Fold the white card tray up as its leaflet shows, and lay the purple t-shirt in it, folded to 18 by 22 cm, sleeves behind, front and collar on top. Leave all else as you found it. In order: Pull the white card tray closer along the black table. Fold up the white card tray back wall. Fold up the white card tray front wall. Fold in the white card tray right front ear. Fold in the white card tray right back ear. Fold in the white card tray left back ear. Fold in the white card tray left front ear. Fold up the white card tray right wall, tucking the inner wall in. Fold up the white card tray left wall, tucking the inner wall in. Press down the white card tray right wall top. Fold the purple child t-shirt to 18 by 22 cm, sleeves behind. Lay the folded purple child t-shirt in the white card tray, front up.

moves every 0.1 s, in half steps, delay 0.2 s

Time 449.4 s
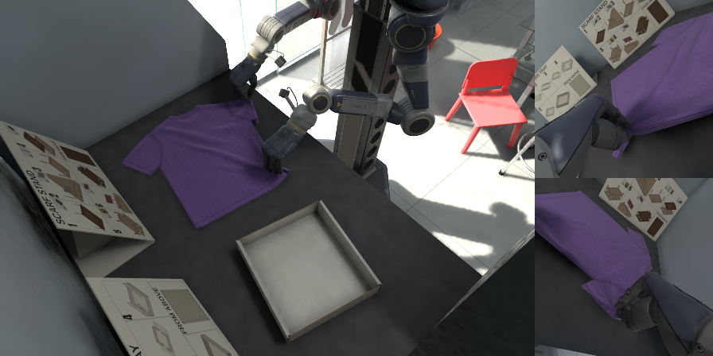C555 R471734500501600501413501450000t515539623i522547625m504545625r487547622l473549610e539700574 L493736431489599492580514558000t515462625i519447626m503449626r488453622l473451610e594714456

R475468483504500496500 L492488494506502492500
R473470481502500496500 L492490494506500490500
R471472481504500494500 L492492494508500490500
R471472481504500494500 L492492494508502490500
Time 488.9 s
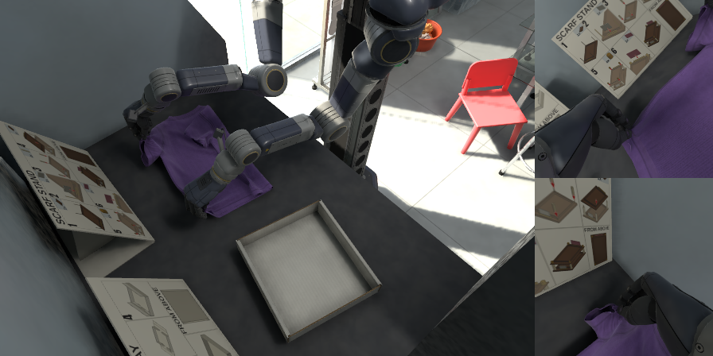C555 R399719449493599488412500547000t514543624i521553626m502549626r487547622l472549609e492696477 L444733396489599495591513540000t515460624i521449626m506450625r487453622l473451609e535711449

hold
hold
hold
hold
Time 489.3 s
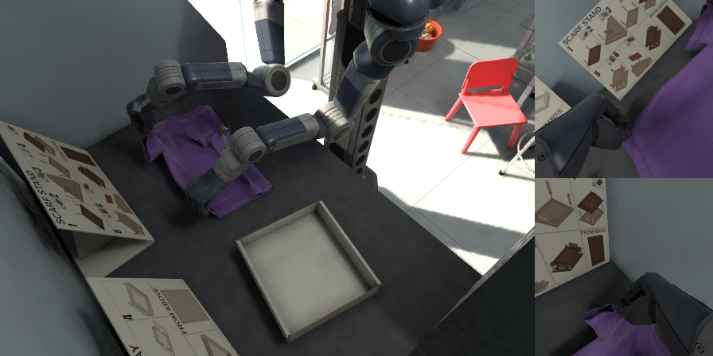C555 R401716450492599486412500547000t514543624i521553626m502549626r487547622l472549609e493697478 L446732396486599493590516540000t515460624i521449626m506450625r487453622l473451609e537712450

hold
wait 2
R512494510498502502500 L506498504498500504500
R525492517496502504500 L512498506498500506500
R531490519496502504500 L514498507498500506500
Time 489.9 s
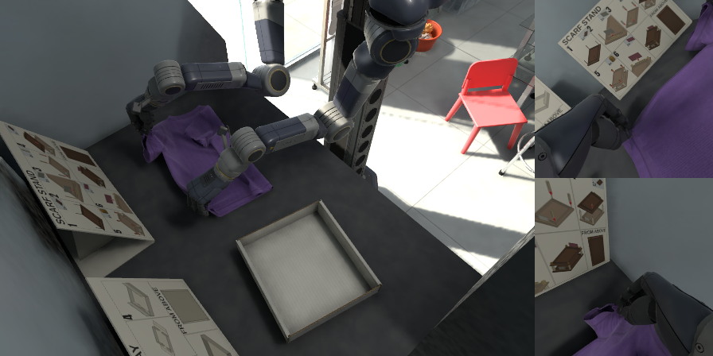C555 R401716450492599486412500547000t514543624i521553626m502549626r487547622l472549609e493697478 L446732396485599493590516540000t515460624i521449626m506450625r487453622l473451609e537712450

R531490519496504504500 L512500508496500506500
R529490519496504504500 L512500506496500506500
R527492519496502504500 L512500506496500506500
R527494519496502504500e523512521 L512500506498500506500
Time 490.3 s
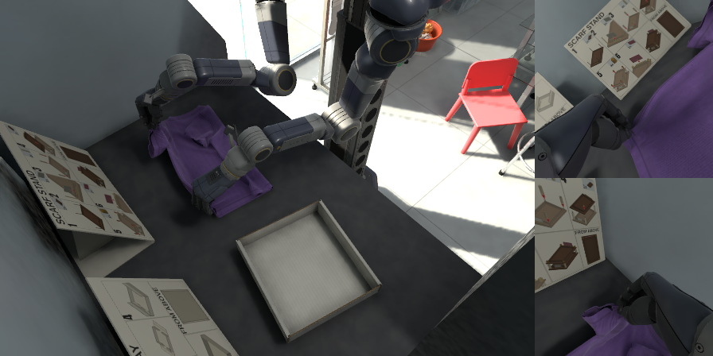C555 R407714454488598483413498549000t514543624i521553626m502549626r487547622l472549609e498700482 L448732397481598491589521540000t515460624i521449626m506450625r487453622l473451609e542713450

R529496521496502504500e523514523 L512500508498500506500
R531502521496504506500 L514502507496500508500
R533510521498504506500 L514504507496500508500
R533514521498504506500 L512506508496500508500
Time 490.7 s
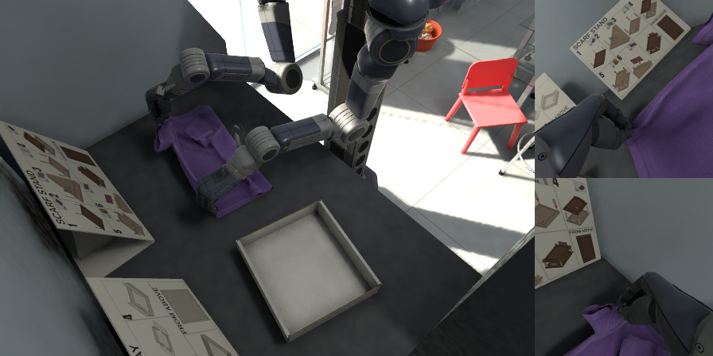C555 R413713458484597480414497551000t514543624i521553626m502549626r487547622l472549609e503704488 L450732398476597489588526539000t515460624i521449626m506450625r487453622l473451609e548715451

R533516521496504506500 L512506508496500508500
R533518521496504508500 L512506508496500508500
R533518521496504508500 L512506508496500508500
R533518519496504506500 L514508507496500510500
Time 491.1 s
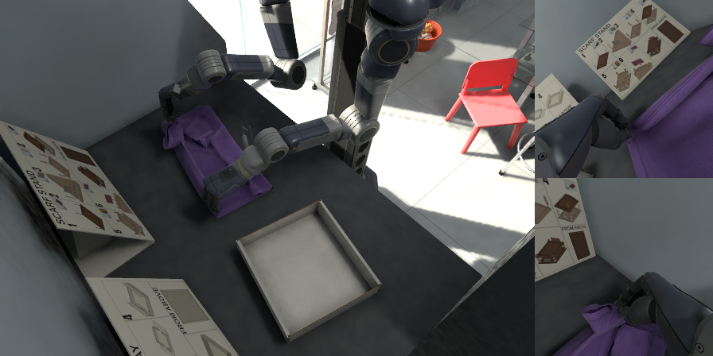C555 R420716462479595478416493553000t514543624i521553626m502549626r487547622l472549609e506710500 L453733400470595486586533538000t515460624i521449626m506450625r487453622l473451609e556716451

R531520519496502506500 L514508507496500510500
R529522519498502506500 L512506506496500508500
R527522517498502506500 L510506506496500506500
R525524515496502506500 L510508506496500506500
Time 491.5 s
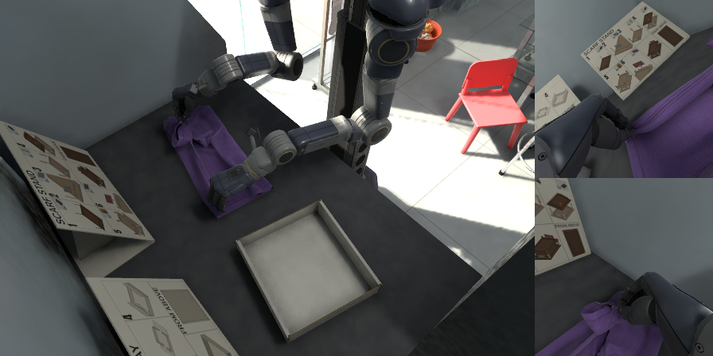C555 R427721466472593476418490556000t514543624i521553626m502549626r487547622l472549609e505715516 L456735401464592484584540537000t515460624i521449626m506450625r487453622l473451609e564716450

R525526513496502506500 L510510506496500508500
R527526513498502504500 L510510506496500508500
R527526515498502504500 L510510506496500506500
R525526515498502506500 L510508506496500508500
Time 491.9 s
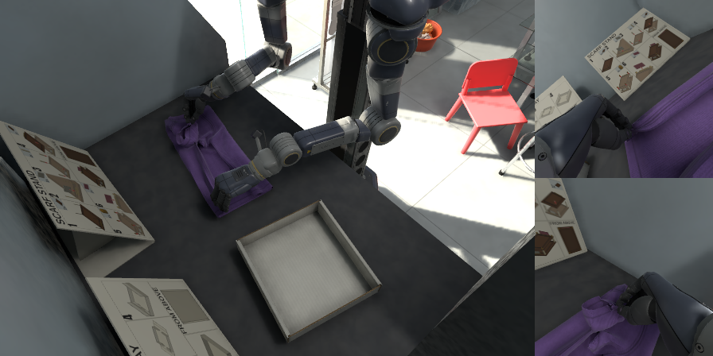C555 R432726469467591475419487557000t514544624i521553626m502549626r487547622l472549609e498716532 L457737402459589481582545536000t515460624i521449626m506450625r487453622l473451609e570716450

R523526513498502506500 L510508506498500508500
R514516509
hold
hold
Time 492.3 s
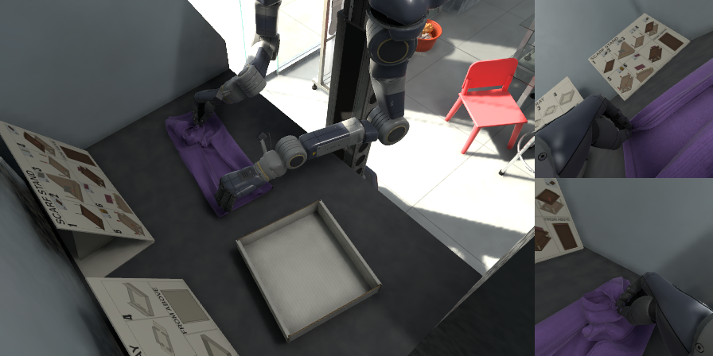C555 R437732472463589474421484559000t514544624i521553626m502549626r487547622l472549609e488714544 L459739403454587480579550535000t515460624i521449626m506450625r487453622l473451609e576715449

hold
hold
hold
R502500500500498502500t506532483i498481491m503491495r500501500l500502500 Lt505467483i498518491m499508495r500498500l499499500
R504500498500496502500t503513493i499494497m502500498r499509500l499507501 L502498502t502484493i500503498m499498498r500492500l500495500
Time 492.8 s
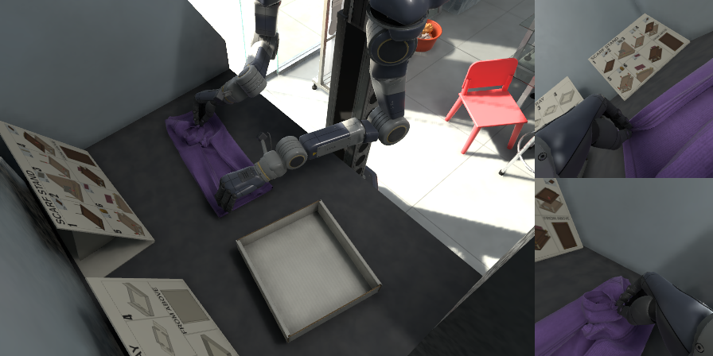C555 R437732472463589474420484559000t514544624i521553626m502549626r487547622l472549609e488714543 L459739403454587480579550535000t515460624i521449626m506450625r487453622l473451609e576715449

R504502498500494502500t502491499i499509499m501512499r500513500l499517501 L502496502500500498500t500504499i500491499m498488500r499483500l499485500
R502502498500494502500t501483501i499513500m501517501r500515500l500518500 L504496502t500513500i499485500m499488500r500487500l499482500
R502500500502496502500t501480502i500513500m502515500r501509499 L502496502500500498500t500516501i499486499m499487500r501492499l500488500
R504500498502496500500t500488501i500508500m501508500r500508500 L502498502t500510501i499492500m500493500r501494500l501494500
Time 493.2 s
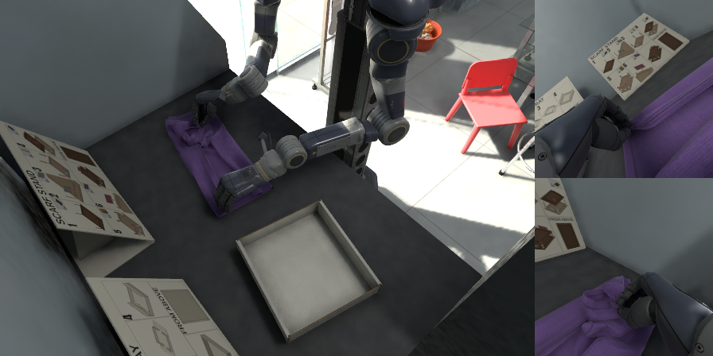C555 R437733472463589473419483556002t515541623i521558625m503557625r487558622l471561610e487714545 L459738403455587480580549535002t515460623i522444625m504442625r487441622l472440610e576715449

R504502498500496500500t500496500i500502500m500502499 L502498502i500498500
R504502498500494502500t500501500 L504498502502500498500m500500501
R504500498500494502500t500501500m500499500r500501500 L504496502t500499500
R502500500500496502500
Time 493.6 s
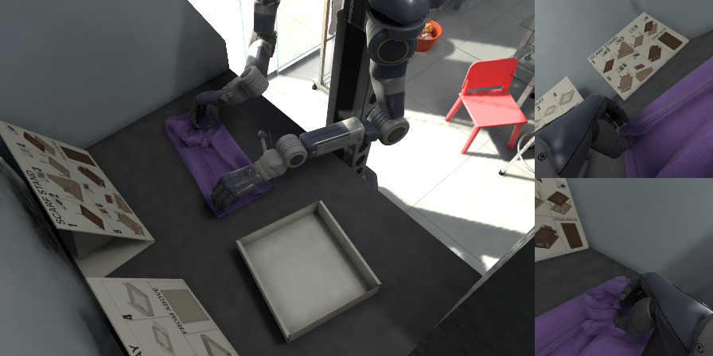C555 R438733471463589473417482553028t515525624i521568625m504568625r487567622l472569609e486714545 L460738403456588480580548535025t515474624i521433625m504433625r488434622l473431610e576715449

hold
hold
hold
R500484502506492494500 L506486506502504494500
R500472502514484487500 L510474510504506488500
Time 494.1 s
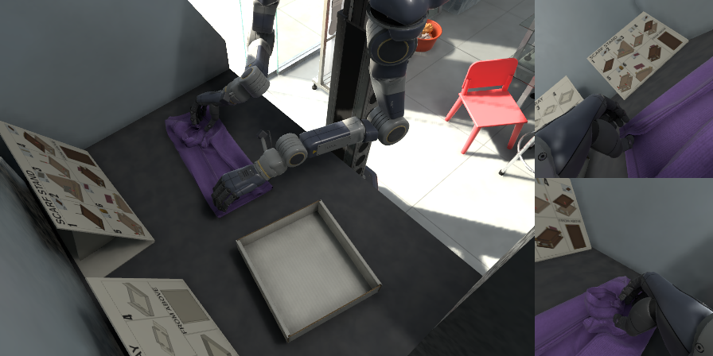C555 R438733471463589472416481551026t515526624i521568626m504567625r487568622l472569609e485713547 L460738403457588481580547536024t515473624i521433625m504433626r488433622l473431610e576715449

R498470502516480487500 L509470514505510484500
R494472498514480489500 L505472514507514482500
R490476496514480489500 L499474514507518480500
R488478494514480489500 L496474512507520478500
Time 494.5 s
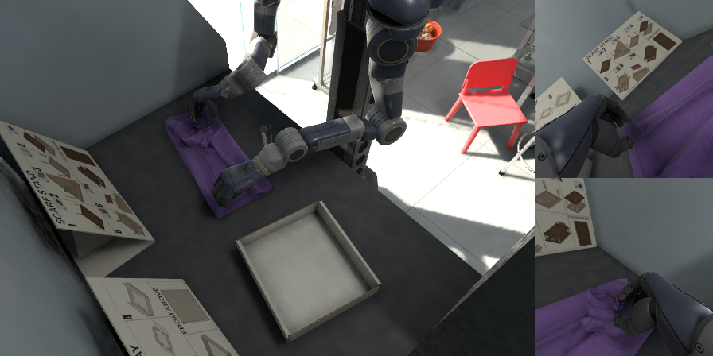C555 R438729471472593476410484541026t515526624i521568626m504567625r487568622l472569609e487714545 L461734405463592485586540533024t515473624i521433625m504433626r488433622l473431610e573715449

R486478493514480491500 L495472514507520478500
R488480492512480492500 L495474514505518478500
R494488496508488494500 L496484510503512486500
hold
